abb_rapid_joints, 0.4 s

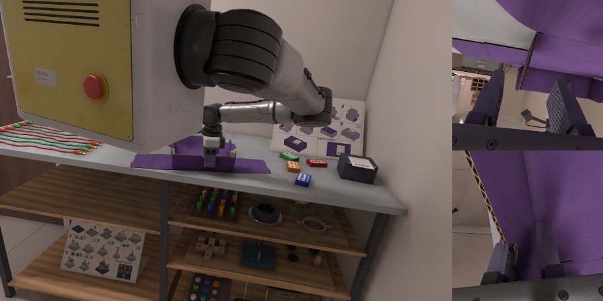R joints 72 18 -102 103 69 -78 -32, 420 -6 44, 0 -1 -100, 86 51 0, 22. L joints 70 28 -91 49 121 -101 51, 550 224 73, -64 -38 -67, 52 -86 0, 50. Torso joints 489. Base. Camera -369 -392 415, 87 36 -34, 41 -90 10
T_ROB_R: MoveAbsJ [72.3,17.9,-102.1,103.0,69.2,-77.6,-31.5], vmax, fine, tool0;
T_ROB_R: g_MoveTo 22.3;
T_ROB_L: MoveAbsJ [70.4,27.6,-91.3,49.1,120.9,-101.2,51.1], vmax, fine, tool0;
T_ROB_L: g_MoveTo 50.3;
Set_torso [488.6];
Set_base [0.0,0.0,0.0];

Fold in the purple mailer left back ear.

T_ROB_R: MoveAbsJ [72.1,17.9,-102.3,102.8,68.9,-77.5,-31.5], vmax, fine, tool0;
T_ROB_R: g_MoveTo 9.1;
T_ROB_L: MoveAbsJ [70.3,27.7,-91.3,49.2,120.9,-101.1,51.2], vmax, fine, tool0;
Set_base [0.1,-0.1,0.0];
